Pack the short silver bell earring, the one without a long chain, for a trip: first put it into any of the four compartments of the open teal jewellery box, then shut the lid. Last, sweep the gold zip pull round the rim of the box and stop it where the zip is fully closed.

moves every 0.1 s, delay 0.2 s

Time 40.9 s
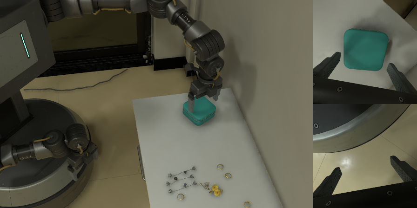C548 R436812441500600500558500581110e361761419 L551750474500600500585500552105e511662515

L501498508501548500500
L502499508500549500491
L502500508500549500500
L501500508500549500492
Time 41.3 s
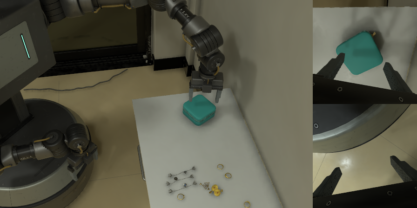C548 R436812441500600500558500581110e361762419 L552747477500600500600500493088e510657517

L501500508500549500500e501501505
L501499508500549500492e501503507
L502501509500548500500e501505507
L503500509500549500491e500501505
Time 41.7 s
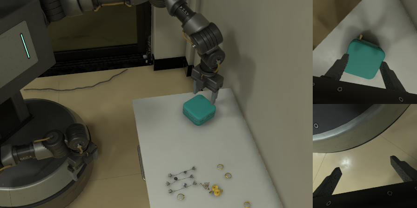C548 R436812441500600500558500581110e361761419 L552747480500600500566500425064e510655519

L504500509500548500500e500501504
L505500510500549500492e499498505
L505500511500549500500e500501504
L508499513500549500492e500502505
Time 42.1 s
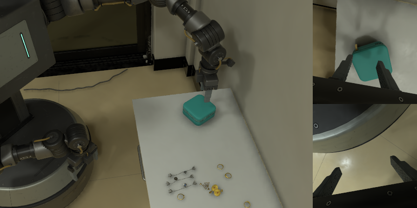C548 R436812441500600500558500581110e361761419 L554747484500600500503500400047e510655521

L511500514500548500500e500502504
L513501516500548500492e500503503
L514501516500548500500e501506499
L511501514500538500500
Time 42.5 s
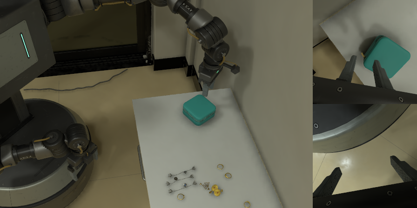C548 R436812441500600500558500581110e361761419 L558747490500600500439500421031e510656523

L506501507500520500500
hold
L500499499
hold
